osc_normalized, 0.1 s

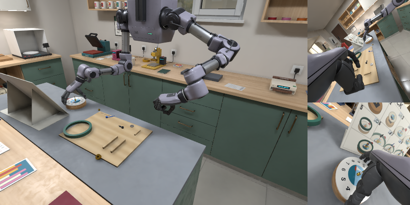R 495 -263 915, 0 0 -100, 98 -18 0, 96, tips 15 -22 119, 27 116 117, 5 117 118, -17 113 118, -41 108 99. L 380 381 1023, 14 -31 -94, -40 85 -34, 10, tips 15 -29 108, 22 -64 109, 5 -44 74, -11 -40 66, -27 -38 59. Base. Camera 976 811 1453, -70 -55 -46, -63 78 2

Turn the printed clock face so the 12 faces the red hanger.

[0.000, 0.000, 0.015, 0.000, 0.000, 0.000, -1.00, 0.000, -0.008, -0.005, 0.000, 0.000, 0.000, 0.000, 0.003, -0.006, 0.000, 0.000, 0.000, 0.002, 0.006, -0.003, 0.000, 0.000, 0.000, 0.000, 0.000, 0.000, 0.79, 0.000, 0.000, 0.000, 0.000, 0.000, 0.000, 0.000, 0.000, 0.000, 0.000, 0.000, 0.000, 0.000, 0.000, 0.000, 0.000, 0.000, 0.000]
